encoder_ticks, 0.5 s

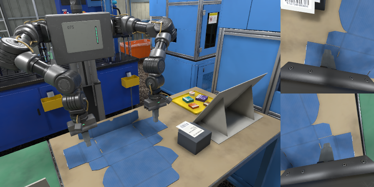R joints 87 14 -117 75 -56 2 -28, 601 -142 96, 9 8 -99, 1 -100 -8, 0. L joints 91 20 -126 81 -51 3 -21, 582 214 88, 6 -3 -100, 9 -99 4, 0. Torso joints 831. Base. Camera 1286 -210 633, -81 39 -43, 45 89 -4
3041,2211,715,2900,1412,2069,1731,0,3082,2279,611,2975,1465,2086,1804,0,831,0,0,2048

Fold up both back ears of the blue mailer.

2979,2149,642,2692,1452,2119,1587,0,3010,2252,608,2827,1467,2099,1705,0,834,0,0,2048
